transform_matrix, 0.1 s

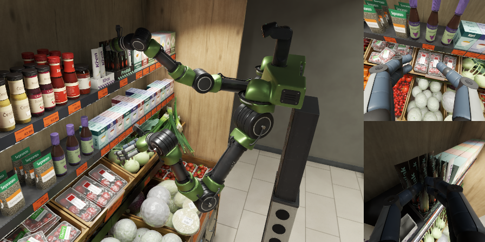R 786 96 1175, 66 -69 -30, -70 -71 10, 3, tips 0 -11 145, 12 8 146, -12 9 146. L 549 440 851, 86 12 -50, 13 -99 0, 49, tips 0 34 146, 12 -33 147, -12 -33 147. Camera -5 1294 1468, 31 -85 -43, -93 -36 5
right matrix: 0.282 -0.701 0.656 0.786 -0.150 -0.707 -0.691 0.096 0.948 0.096 -0.305 1.175; gripper: 0.003; thumb: 0.000 -0.011 0.145; index: 0.012 0.008 0.146; middle: -0.012 0.009 0.146
left matrix: 0.499 0.135 0.856 0.549 0.064 -0.991 0.118 0.440 0.864 -0.004 -0.504 0.851; gripper: 0.049; thumb: 0.000 0.034 0.146; index: 0.012 -0.033 0.147; middle: -0.012 -0.033 0.147

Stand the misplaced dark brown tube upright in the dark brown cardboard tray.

right matrix: 0.283 -0.701 0.655 0.787 -0.151 -0.707 -0.691 0.096 0.947 0.097 -0.306 1.173; gripper: 0.000; thumb: 0.000 -0.011 0.146; index: 0.012 0.008 0.147; middle: -0.012 0.009 0.147
left matrix: 0.500 0.135 0.856 0.549 0.064 -0.991 0.119 0.440 0.864 -0.004 -0.504 0.851; gripper: 0.050
